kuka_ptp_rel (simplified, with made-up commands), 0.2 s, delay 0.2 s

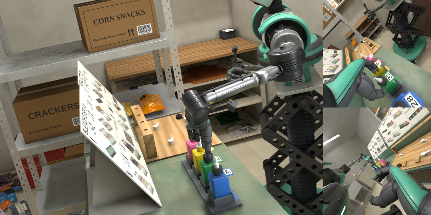R joints -27 12 -2 139 95 -80 15, 198 -5 183, -59 80 -1, 80 59 -1, 51, tips 15 14 124, 24 80 126, 6 80 125, -10 40 66, -21 39 60. L joints 91 90 -90 59 126 -100 -113, 334 604 148, 0 1 -100, -11 99 1, 55, tips 17 -12 124, 24 -81 125, 6 -82 125, -10 -41 61, -22 -40 55. Torso joints 255. Base. Camera 201 1676 707, 22 -91 -34, -97 -17 -17

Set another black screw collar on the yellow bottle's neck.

R: PTP_REL {A1 0.07, A2 -0.03, A3 -0.08, A4 -0.42, A5 0.00, A6 -0.01, A7 -0.22}
R: GRIP(51.0)
L: PTP_REL {A1 6.92, A2 7.27, A3 -3.10, A4 15.62, A5 -2.39, A6 9.71, A7 19.77}
L: GRIP(58.2)
L: SET_ring({ring_x 0.1, ring_y 0.0, ring_z 1.3})
L: SET_little({little_x -0.4, little_y -0.1, little_z 1.5})
SET_torso({t1 1.6})
